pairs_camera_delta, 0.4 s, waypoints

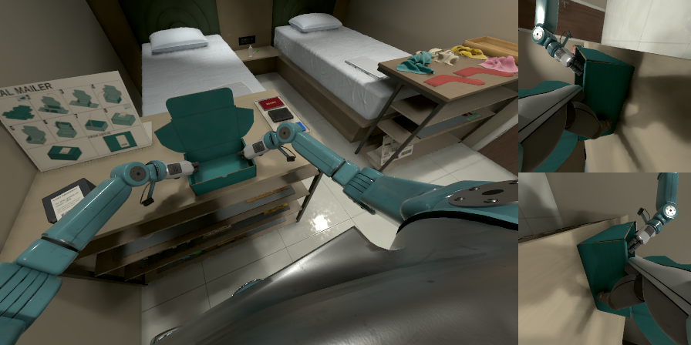R -42 -74 725, -26 3 96, -91 33 -26, 3, tips 14 48 122, 20 66 124, 4 66 125. L -279 -6 672, -21 0 98, -94 27 -20, 4, tips 15 -49 120, 21 -68 124, 4 -68 126. Base. Head -27 53. Camera 563, 0 -60 -80

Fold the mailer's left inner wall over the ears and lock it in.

R: position x=-3 y=-4 z=+6 rotation rx=+0.2 ry=+0.0 rz=+0.1 grip=-3 thumb thumb_x=+3 thumb_y=+24 thumb_z=-13 index index_x=+0 index_y=-15 index_z=-5 middle middle_x=+0 middle_y=-13 middle_z=-4 | L: position x=-5 y=-3 z=+6 rotation rx=+0.0 ry=-0.2 rz=+0.1 grip=-4 thumb thumb_x=+4 thumb_y=-17 thumb_z=-9 index index_x=+0 index_y=+13 index_z=-4 middle middle_x=+0 middle_y=+11 middle_z=-3 | base forward=+0 left=+0 turn_left=+0.0
